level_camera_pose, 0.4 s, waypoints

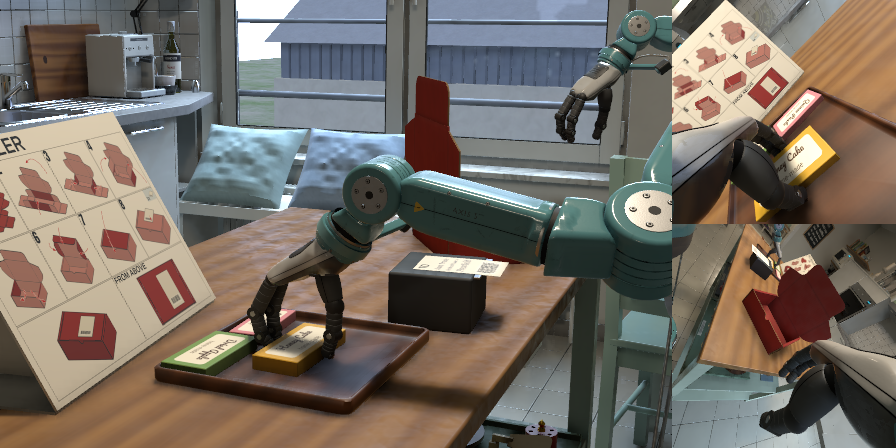R 479 228 1889, -8 99 15, -87 0 -49, 55, tips 15 12 125, 21 81 126, 4 82 125. L -39 381 1099, 0 100 0, 91 0 -42, 53, tips 15 -14 124, 21 -81 125, 4 -82 125. Base. Camera 1253, 0 21 98, 100 0 0
R620557722492599515413500451055t500500500i500500500m500500500 L490595525500600500591500458053t500500500i500500500m500500500 B500500500

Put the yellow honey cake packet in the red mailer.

L491579526500600500590500457038t501481497i500513498m500507499
